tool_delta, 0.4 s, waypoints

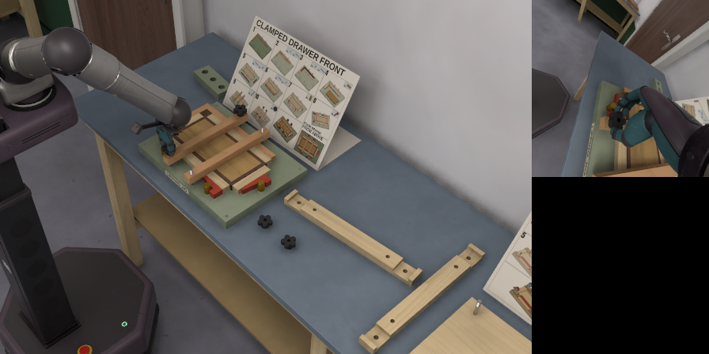R -277 1336 1448, 3 100 2, -37 0 93, 29, tips 14 24 124, 24 68 125, 6 68 124, -10 43 56, -22 42 51. Base. Camera 1440, 0 71 70, 100 0 0

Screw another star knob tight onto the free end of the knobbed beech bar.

R498499501500500500485t501514497i499495498m500494498r500500500l501499501 B500500500
